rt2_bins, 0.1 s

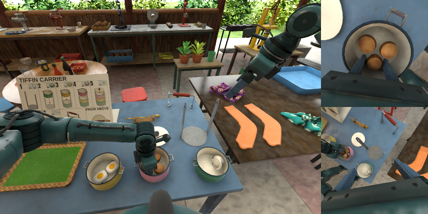R 508 -249 1150, 24 31 -92, 78 -63 -1, 110. L 387 52 844, 0 1 -100, -95 -31 0, 49. Base. Head 0 40. Camera 114 0 1391, 77 0 -64, 0 -100 0

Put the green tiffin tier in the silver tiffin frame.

0 123 129 122 125 129 133 91 128 128 137 128 128 128 142 128 128 128 128 128
